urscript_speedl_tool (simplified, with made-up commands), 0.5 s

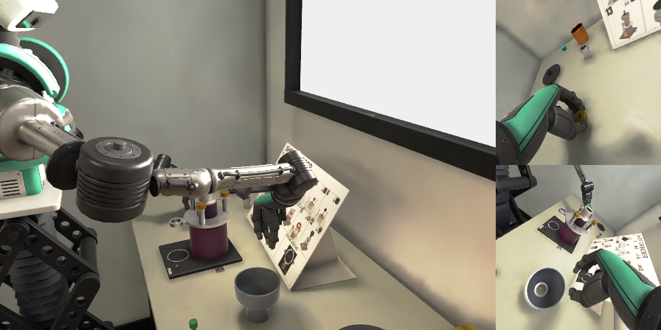R 33 455 750, 0 100 0, -37 0 93, 30, tips 14 24 124, 24 69 125, 6 69 126, -10 40 66, -22 39 59. L -210 636 1256, 0 100 0, -75 0 -66, 18, tips 16 -29 124, 24 -62 125, 6 -62 125, -9 -40 61, -21 -39 55. Base. Camera 651, -1 35 94, 100 2 0

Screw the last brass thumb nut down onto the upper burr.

right: speedl(in_tool([0.000, 0.000, 0.000, 0.00, 0.00, 0.00]), a=5)
right: rq_move(175)
right: set_thumb([0.000, 0.000, 0.000])
right: set_index([0.000, 0.000, 0.000])
right: set_middle([0.000, 0.000, 0.000])
right: set_ring([0.000, 0.000, 0.000])
right: set_little([0.000, 0.000, 0.000])
left: speedl(in_tool([0.021, 0.014, -0.064, 0.00, 0.00, 0.25]), a=5)
left: rq_move(247)
left: set_thumb([0.000, -0.002, 0.000])
left: set_index([-0.001, 0.002, 0.000])
left: set_middle([0.000, 0.002, 0.001])
left: set_ring([0.000, -0.001, -0.003])
left: set_little([-0.001, -0.002, -0.005])
set_base([0.000, 0.000, 0.000])
